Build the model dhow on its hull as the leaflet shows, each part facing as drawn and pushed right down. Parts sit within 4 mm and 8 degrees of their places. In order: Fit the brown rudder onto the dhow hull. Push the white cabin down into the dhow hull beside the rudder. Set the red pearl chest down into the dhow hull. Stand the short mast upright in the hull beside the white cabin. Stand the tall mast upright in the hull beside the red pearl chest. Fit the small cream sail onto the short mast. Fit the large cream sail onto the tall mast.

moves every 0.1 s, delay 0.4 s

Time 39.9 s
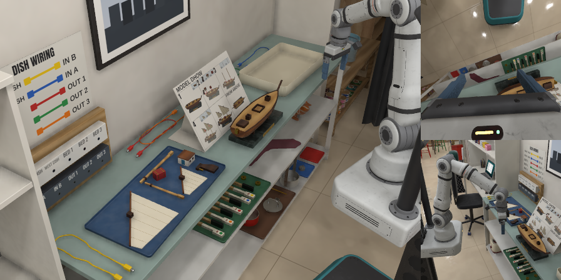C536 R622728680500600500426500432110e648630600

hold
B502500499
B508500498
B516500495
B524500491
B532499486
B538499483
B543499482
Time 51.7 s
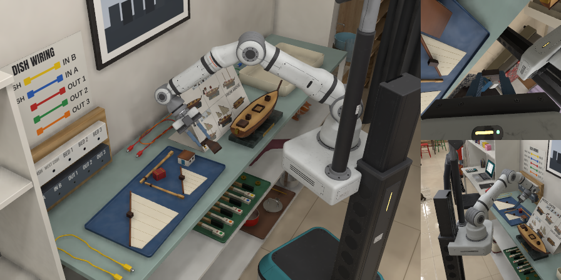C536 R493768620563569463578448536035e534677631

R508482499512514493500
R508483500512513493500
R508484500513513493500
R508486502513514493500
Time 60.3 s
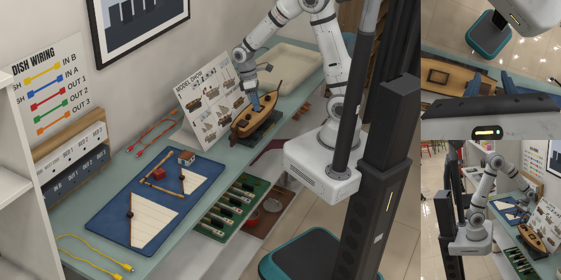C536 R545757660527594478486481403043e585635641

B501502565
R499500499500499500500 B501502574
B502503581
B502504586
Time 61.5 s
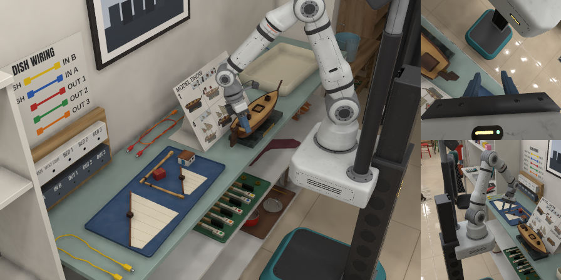C536 R532757621535593492530481406043e576635622

B499513612
B502519605
B504520599
B500515595
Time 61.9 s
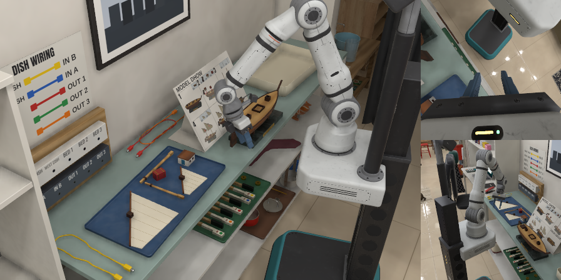C536 R531758597536593501552481417043e575635610

B502518603
B505523596
B503519596
B502518600
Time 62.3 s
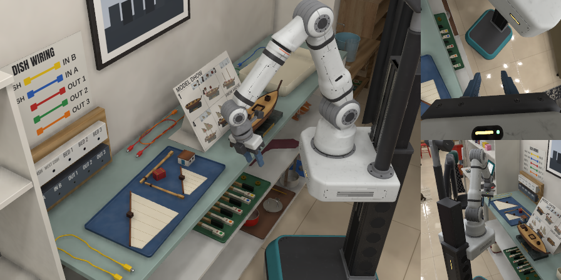C536 R542757570534593512575481437043e579636594

B506525584
B505525573
R498502499 B502519566
B502522571
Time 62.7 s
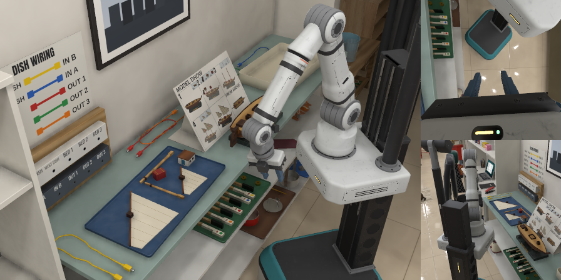C536 R556756551529594520590481460043e585635582

B502526567
B499523567
B499524569
B501528555
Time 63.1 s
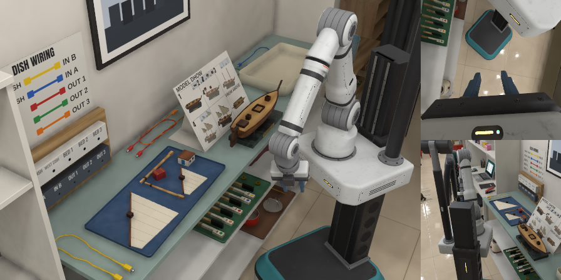C536 R568756536524594525596481479043e590635572

B500528546
B499526542
B500528537
R500501497 B499529528
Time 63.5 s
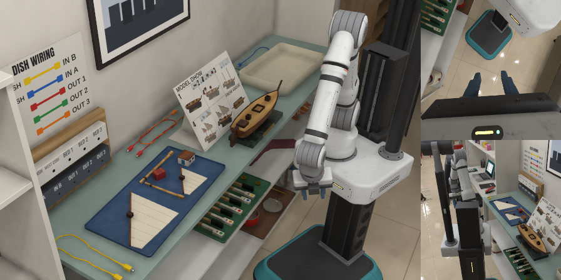C536 R582757525519594530598481496043e597635566

B497528524
B497529521
B496530515
R500501498 B496530510
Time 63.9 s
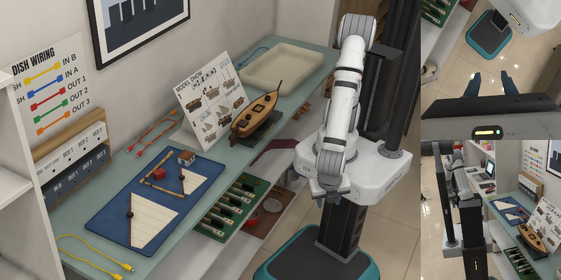C536 R590758520516593532598481507043e601635563

R499500501500501500500 B499530507
B507531502
B517531493
B525529485
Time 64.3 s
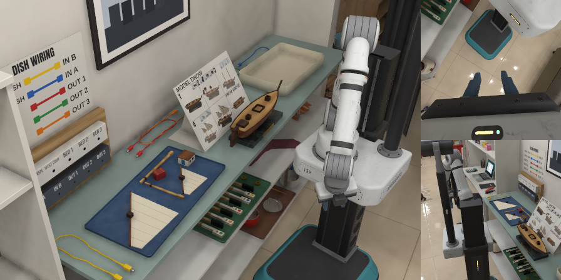C536 R593757519515593532598481511043e602635562

R497500500 B532528483
B537528482
B540527482
B542526482
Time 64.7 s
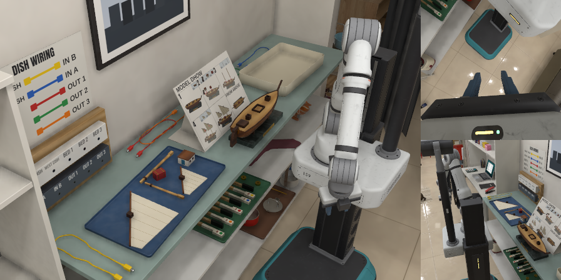C536 R592757511514594533597481513043e599635555

B541526483
B537525483
B531525482
B523525481
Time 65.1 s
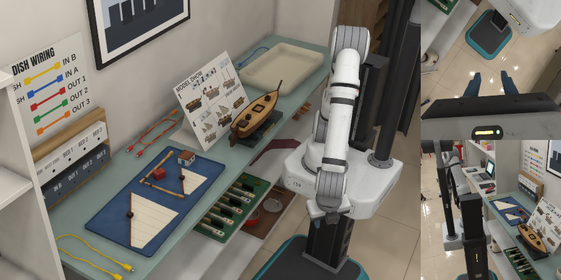C536 R580757497514594533597481513043e588635540

B514525481
B505525480
B499525476
B497524475
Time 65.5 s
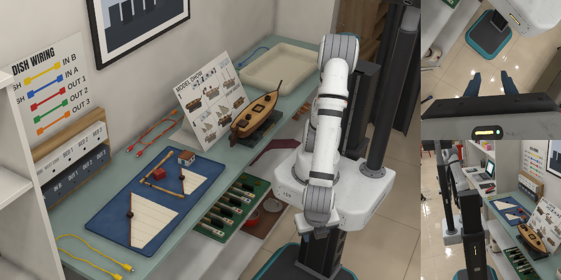C536 R572757486514593533597481514043e579635529

B497524473
B496524467
B496523458
B496523452
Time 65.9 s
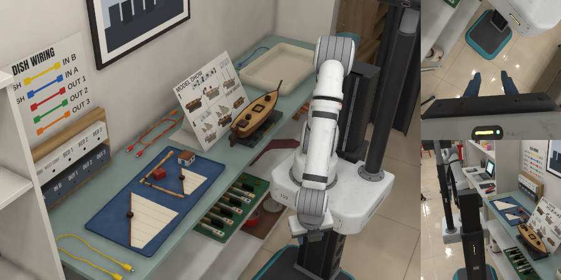C536 R568757485515594532598481510043e576635528

R499500500 B497522445
B497522436
B496521425
B495521415
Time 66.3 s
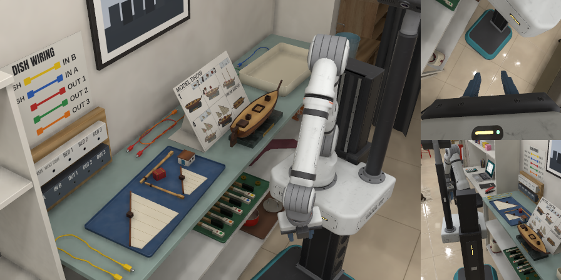C536 R562757487517594531598481503043e574635530

B495519410
R500500500 B495518407
B496516400
R498500501 B495516391
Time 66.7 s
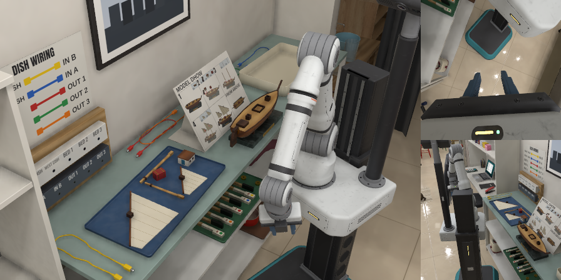C536 R547757494522594528597481487043e566635534

B494515389
B495511385
B496507374
R499500501 B497505361
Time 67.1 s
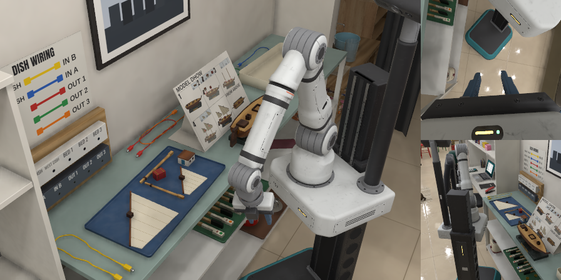C536 R532757506527593522592481467043e559635541

B498502353
B501499362
B499499365
B501497371
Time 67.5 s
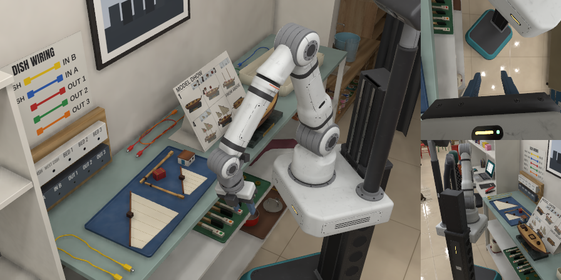C536 R521757519531593516583481448043e554635548

B503494381
B501496385
B499495390
B502490405
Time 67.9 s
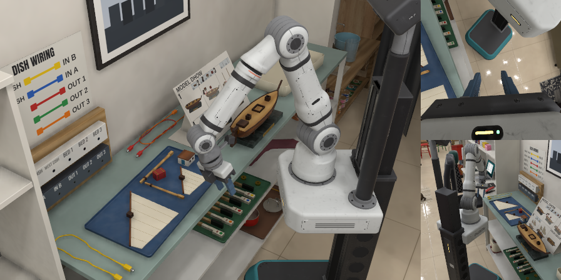C536 R509757542534594507566481428043e549635561

B501490411
B497492415
B501487428
B501485438
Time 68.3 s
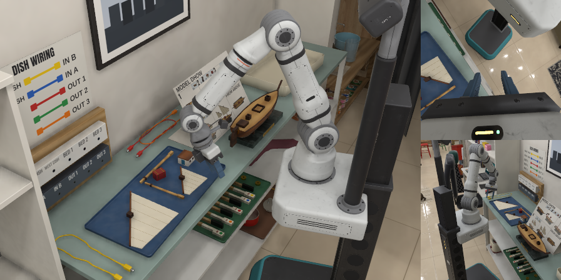C536 R503757565535594499548481414043e546635573

R499501502 B498487445
B497486453
B498483463
B498484468
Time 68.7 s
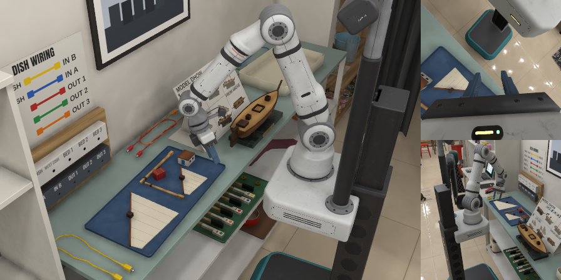C536 R501757582535593492532480407043e545635582

R499500499 B498484476
B502483485
R500500500 B511482490
B522483498
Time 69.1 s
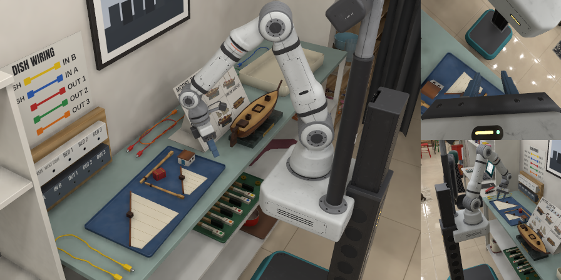C536 R502757588534593490525481405043e546635585

B528484509
R499500499 B526485515
B517485517
hold
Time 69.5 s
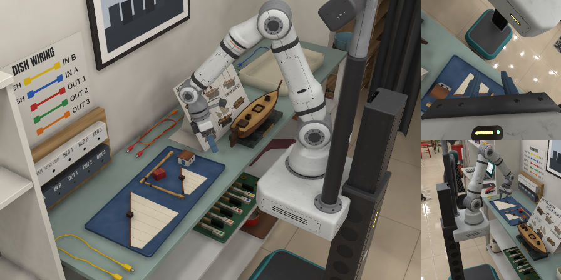C536 R499757596533594488519481404043e543635591

R502499498
hold
hold
hold
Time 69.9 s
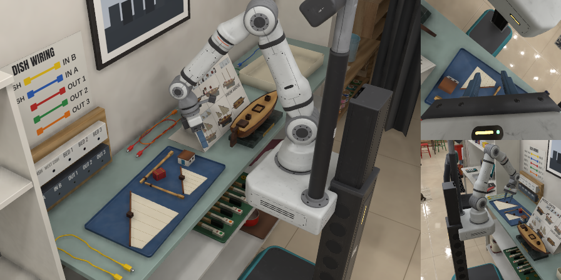C536 R493757599534593488520481404043e537635595

hold
hold
hold
hold
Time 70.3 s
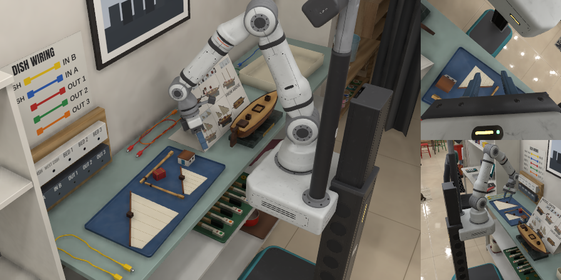C536 R492757598534593489521481404043e536635594

hold
R500490500 B500500500
R499480503500498501500
R497470509500495503500
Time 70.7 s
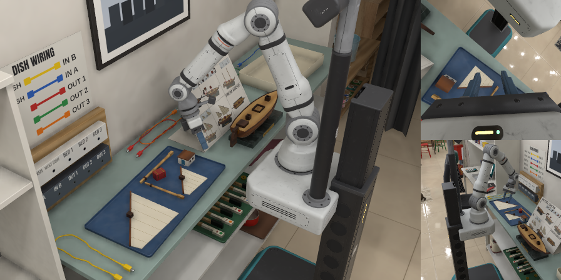C536 R492757598534594489521481404043e536635594

R493468516499491504523
R487478529499487505500
R482492539500485507500
R480509543500484507500
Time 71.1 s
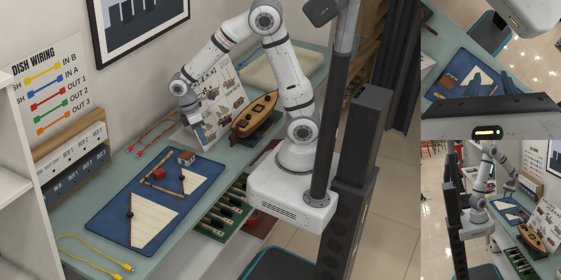C536 R492750599532594490525481405043e542633594

R480522542499483508500
R481532538499482508500
R482538534500483508500
R485544527500483508500
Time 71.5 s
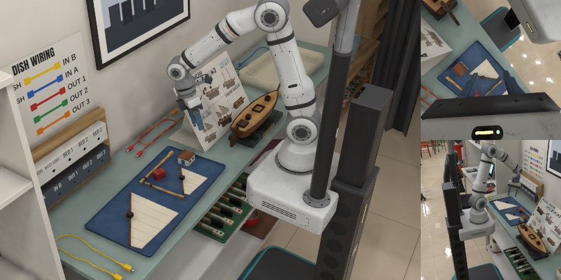C536 R485745614525597495546484413061e543633597

R488548522500483508500
R491551516500483509500
R493551511500483509500
R495548507500485507500
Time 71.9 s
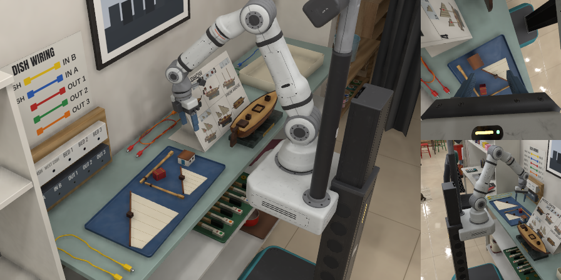C536 R478758627516599498565488425066e535637603

R497542505500488506500
R499533502500492504500
R500523501
R500512500500499501500
